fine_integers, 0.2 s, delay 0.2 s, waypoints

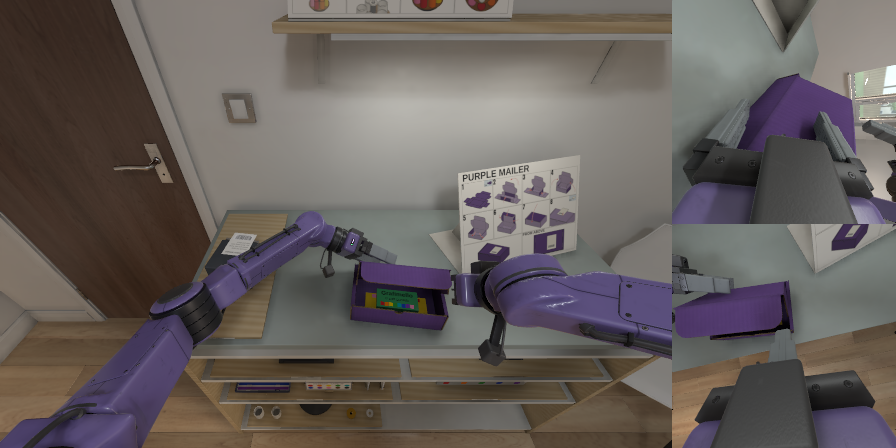R 502 -138 1023, 58 10 -81, 18 -98 1, 0. L 646 20 910, 7 -91 -41, -50 -39 78, 94. Base. Head 14 41. Camera 132 20 1467, 74 19 -65, 24 -97 0
50215,-13836,102317,-29311,-2659,-9577,0,64594,2048,91038,19558,-4740,4048,9400,0,0,0,2470,7072

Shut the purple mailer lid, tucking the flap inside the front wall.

50839,-6302,102286,-29759,-3181,-7580,0,64643,2087,90982,19565,-4760,4048,9400,19,0,-3,2319,7120
